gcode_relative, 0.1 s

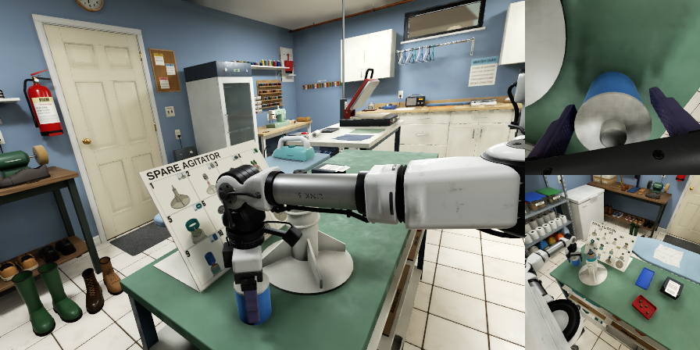R 523 522 38, 0 0 -100, -83 55 0, 88. Base. Camera 155 719 403, 80 -53 -29, -57 -81 -9

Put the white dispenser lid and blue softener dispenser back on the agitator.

G91 G1 X0.0 Y0.0 Z0.0 A0.0 B0.0 C0.0 S59.6
